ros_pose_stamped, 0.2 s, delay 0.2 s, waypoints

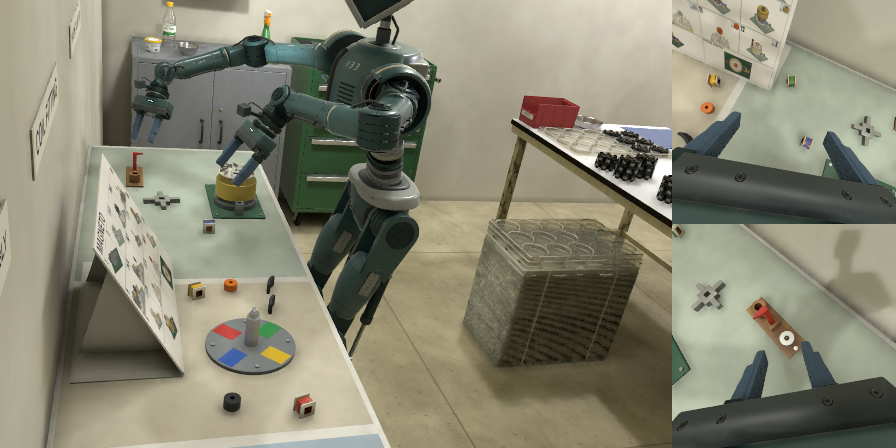R 638 -259 949, 29 52 -80, 87 -50 -1, 44. L 449 260 1057, 59 11 -80, 21 -98 2, 108. Base. Camera 666 1734 1649, -29 -86 -42, -96 25 14
right_pose: {position: {x: 0.6383, y: -0.2589, z: 0.9485}, orientation: {x: -0.822, y: -0.473, z: -0.272, w: 0.163}}
right_gripper: {position: 0.0444}
left_pose: {position: {x: 0.4488, y: 0.2598, z: 1.0573}, orientation: {x: -0.943, y: -0.100, z: -0.316, w: 0.026}}
left_gripper: {position: 0.1078}
base: {forward: 0.0000, left: 0.0000, turn_left: 0.000}

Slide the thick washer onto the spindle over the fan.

right_pose: {position: {x: 0.6443, y: -0.2518, z: 0.9375}, orientation: {x: -0.821, y: -0.476, z: -0.273, w: 0.159}}
left_pose: {position: {x: 0.4737, y: 0.3546, z: 1.0819}, orientation: {x: -0.943, y: -0.094, z: -0.317, w: 0.025}}
base: {forward: 0.0000, left: -0.0005, turn_left: 0.000}
